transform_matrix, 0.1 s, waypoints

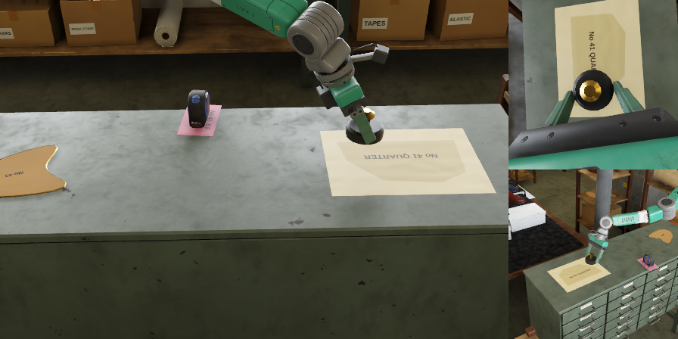R 719 -69 78, 44 7 -89, 16 -99 0, 71. Base. Camera 508 -1096 728, 0 81 -59, 100 -1 -1
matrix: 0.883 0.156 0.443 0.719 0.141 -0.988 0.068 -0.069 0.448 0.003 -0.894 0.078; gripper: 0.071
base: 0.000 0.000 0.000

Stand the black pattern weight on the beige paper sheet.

matrix: 0.881 0.150 0.450 0.729 0.133 -0.989 0.069 -0.077 0.455 -0.001 -0.891 0.080; gripper: 0.059
